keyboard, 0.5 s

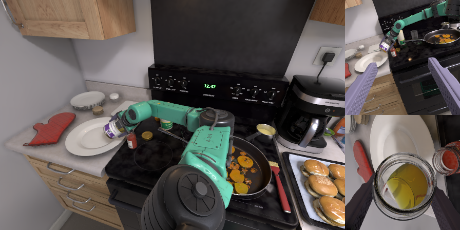R -261 472 584, -62 67 41, 49 74 -45, 69. L -379 213 -112, 42 18 89, 88 15 -44, 80. Camera 1510, 0 56 83, 100 0 0

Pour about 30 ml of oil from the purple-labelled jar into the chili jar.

R> a4 f8 w3 k7 e6 j6 x10
